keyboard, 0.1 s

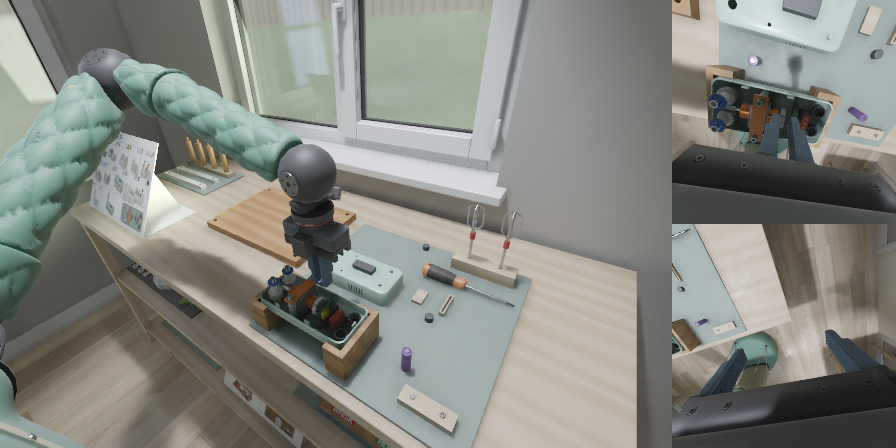R 308 235 126, 0 100 0, 74 0 -67, 110. L -55 407 454, 1 100 0, 80 -1 -60, 13. Base. Camera 553, -4 54 84, 100 7 0

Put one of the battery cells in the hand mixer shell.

R> w1 L> a4 f2 w20
